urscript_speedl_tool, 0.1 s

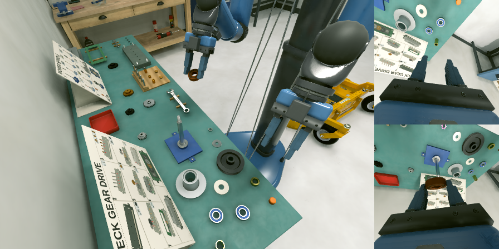R -2 359 562, -25 90 -36, 83 1 -56, 46. L 184 357 237, -34 86 -37, 74 0 -67, 44. Base. Camera 673, -5 75 66, 100 7 0

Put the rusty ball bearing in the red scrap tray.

speedl(in_tool([0.000, 0.000, 0.000, 0.00, 0.00, 0.00]), a=5) # right
rq_move(157) # right
speedl(in_tool([0.000, 0.000, 0.000, 0.00, 0.00, 0.00]), a=5) # left
rq_move(135) # left
set_base([0.066, -0.010, 0.12])
